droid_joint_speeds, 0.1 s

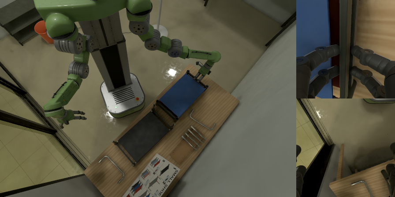R joints 33 -38 95 59 111 159 -13, 370 -386 240, 0 0 -100, 0 100 0, 126, tips 18 -74 147, 18 74 147, -18 74 147, -18 -74 147. L joints 63 29 25 31 57 -122 -88, 358 601 66, 14 -32 -94, -36 87 -35, 14, tips 18 15 146, 18 -15 147, -18 -15 146, -18 15 147. Torso joints 713. Base. Camera 767 -64 1303, -31 16 -94, 39 92 3

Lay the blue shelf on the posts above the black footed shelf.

[0.00, 0.00, 0.00, 0.00, 0.00, 0.00, 0.00, 0.00, 0.000, 0.000, 0.000, 0.000, 0.000, 0.000, 0.000, 0.000, 0.000, 0.000, 0.000, 0.000, 0.00, 0.05, -0.06, -0.02, -0.03, 0.04, -0.03, 0.89, 0.000, 0.000, 0.000, 0.000, 0.000, 0.000, 0.000, 0.000, 0.000, 0.000, 0.000, 0.000, 0.000, 0.000, 0.000, 0.00]
